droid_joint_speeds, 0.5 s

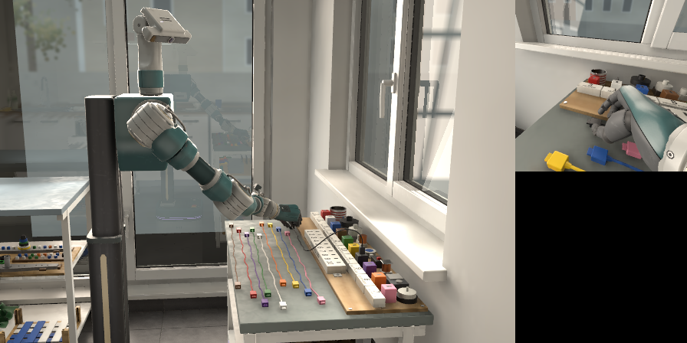R joints 44 -12 -87 55 -23 -42 121, 547 334 825, 27 57 -77, 95 -3 31, 11, tips 15 28 124, 15 65 126, 7 43 74, -10 40 66, -21 39 59. Torso joints 766. Base. Camera 186 -1615 1434, 11 97 -20, 99 -11 1

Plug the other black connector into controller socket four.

[0.07, -0.01, 0.08, -0.02, 0.70, 0.04, -0.39, 0.88, 0.000, 0.000, 0.000, 0.000, 0.000, 0.000, 0.000, 0.000, 0.000, 0.000, 0.000, 0.000, 0.000, 0.000, 0.000, 0.000, 0.000, 0.000, 0.000]
